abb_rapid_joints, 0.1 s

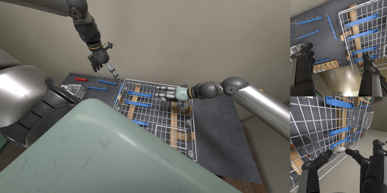R joints 71 30 -82 106 -53 7 49, 436 99 227, -16 70 -69, -33 62 71, 34, tips 0 -26 145, 23 90 139, 0 25 147, -23 91 138. L joints 7 130 -13 131 -59 26 -138, 342 444 336, 0 0 -100, 0 -100 0, 126, tips 0 76 145, 23 -74 147, 0 -74 147, -23 -74 147. Torso joints 851. Base. Camera 112 40 733, 45 28 -85, 54 -84 0
T_ROB_R: MoveAbsJ [71.1,30.1,-81.5,106.4,-53.2,7.2,48.8], vmax, fine, tool0;
T_ROB_R: g_MoveTo 33.8;
T_ROB_R: Set_thumb [0.0,-26.1,144.7];
T_ROB_R: Set_index [23.0,90.4,138.7];
T_ROB_R: Set_middle [0.0,25.3,146.6];
T_ROB_R: Set_ring [-23.0,90.6,138.4];
T_ROB_L: MoveAbsJ [6.7,129.7,-12.6,131.1,-59.3,26.3,-138.4], vmax, fine, tool0;
T_ROB_L: g_MoveTo 126.1;
T_ROB_L: Set_thumb [0.0,75.7,144.9];
T_ROB_L: Set_index [23.0,-74.1,146.5];
T_ROB_L: Set_middle [0.0,-74.1,146.5];
T_ROB_L: Set_ring [-23.0,-74.1,146.5];
Set_torso [851.3];
Set_base [0.0,0.0,0.0];

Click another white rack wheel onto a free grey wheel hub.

T_ROB_R: MoveAbsJ [71.2,33.4,-78.7,102.8,-55.7,11.9,56.3], vmax, fine, tool0;
T_ROB_R: g_MoveTo 18.3;
T_ROB_R: Set_thumb [0.0,-22.0,143.8];
T_ROB_R: Set_index [23.0,90.3,138.7];
T_ROB_R: Set_middle [0.0,20.7,145.3];
T_ROB_R: Set_ring [-23.0,90.5,138.5];
T_ROB_L: MoveAbsJ [6.6,129.7,-12.5,131.2,-59.3,26.3,-138.3], vmax, fine, tool0;
